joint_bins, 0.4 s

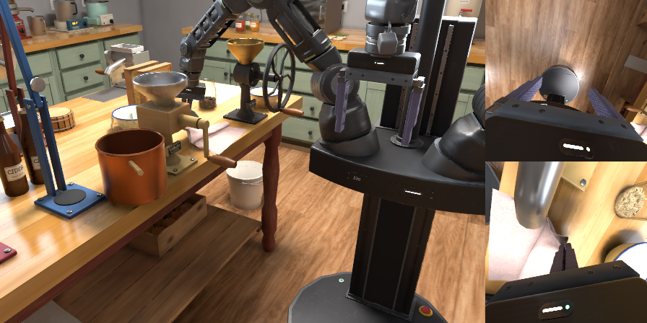R joints 50 15 -46 100 22 40 -144, 73 -718 924, 4 -19 -98, 61 -77 17, 3. L joints -70 19 -34 97 -6 79 38, 391 -16 1145, 0 0 -100, 0 -100 0, 110. Torso joints 583. Camera 1106 127 1427, -77 -45 -45, -51 86 0

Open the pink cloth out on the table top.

148 147 151 109 146 123 80 14 128 128 128 128 128 128 128 255 128
